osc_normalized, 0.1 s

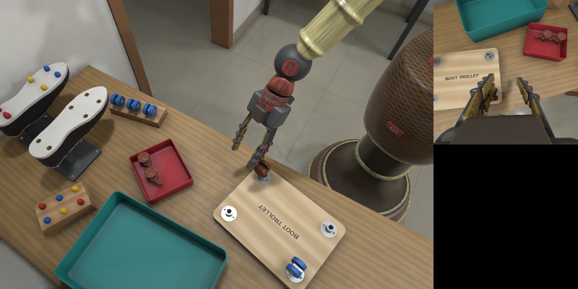R 709 -161 148, 46 7 -88, 15 -99 0, 56. Base. Camera 987 147 881, -26 -44 -86, -83 56 -3

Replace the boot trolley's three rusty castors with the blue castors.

[-0.100, 0.063, -0.003, -0.001, -0.013, 0.038, 0.15, 0.000, 0.000, 0.000]
